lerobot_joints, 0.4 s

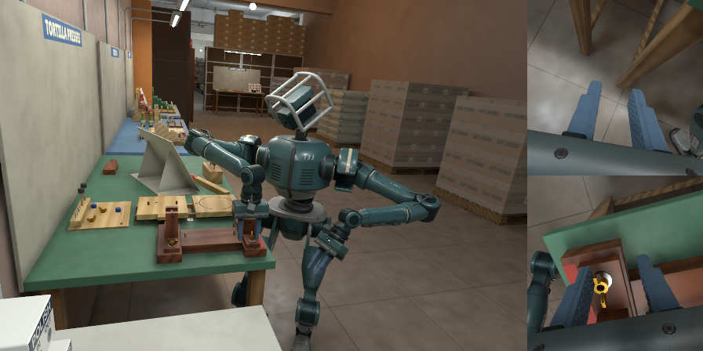R joints 109 21 -107 89 -72 81 33, 477 -61 877, -1 0 -100, 52 -86 0, 44. L joints 62 66 -80 129 -121 52 22, 415 162 775, 40 -41 -82, -71 -70 0, 28. Torso joints 263. Base. Camera 1438 218 1387, -93 -24 -29, -27 96 8
{"right_j1.pos": 109.0, "right_j2.pos": 20.7, "right_j3.pos": -107.2, "right_j4.pos": 89.2, "right_j5.pos": -71.5, "right_j6.pos": 80.5, "right_j7.pos": 33.1, "right_grip.pos": 40, "left_j1.pos": 62.3, "left_j2.pos": 66.3, "left_j3.pos": -79.5, "left_j4.pos": 129.4, "left_j5.pos": -120.5, "left_j6.pos": 52.1, "left_j7.pos": 22.0, "left_grip.pos": 26, "t1.pos": 262.7, "forward.pos": 0.0, "left.pos": 0.0, "turn_left.pos": 0.0}

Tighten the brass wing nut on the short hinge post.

{"right_j1.pos": 108.7, "right_j2.pos": 21.9, "right_j3.pos": -107.5, "right_j4.pos": 87.8, "right_j5.pos": -71.9, "right_j6.pos": 80.9, "right_j7.pos": 30.6, "right_grip.pos": 40, "left_j1.pos": 62.3, "left_j2.pos": 66.2, "left_j3.pos": -79.5, "left_j4.pos": 129.4, "left_j5.pos": -120.5, "left_j6.pos": 52.1, "left_j7.pos": 22.0, "left_grip.pos": 26, "t1.pos": 262.7, "forward.pos": 0.0, "left.pos": 0.0, "turn_left.pos": 0.0}
